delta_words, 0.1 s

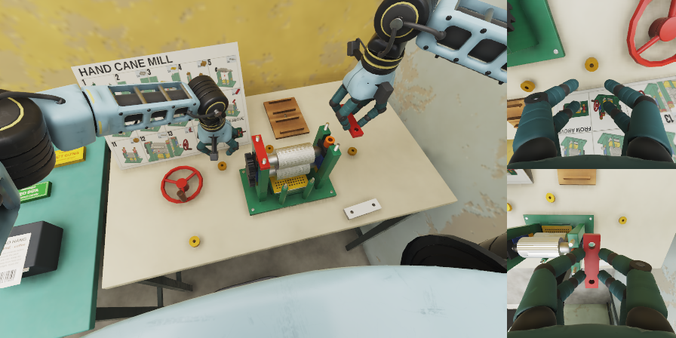R 213 398 358, 1 100 1, 97 -1 25, 16, tips 19 -15 131, 19 17 131, -19 16 130, -19 -16 130. L -98 562 395, -2 99 16, -100 -1 -5, 35, tips 18 25 131, 19 -26 131, -19 -25 131, -19 26 131. Base. Camera 650, 0 87 50, 100 0 0

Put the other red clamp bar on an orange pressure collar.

R left 29 up 1 near 18 tipnear 1 cw 1 tipleft 1 close 15t500515494i500477489m500478490r500520491 L left 1 down 32 ccw 3 close 1t500500499i500500500m500499500r500500500 B500500500
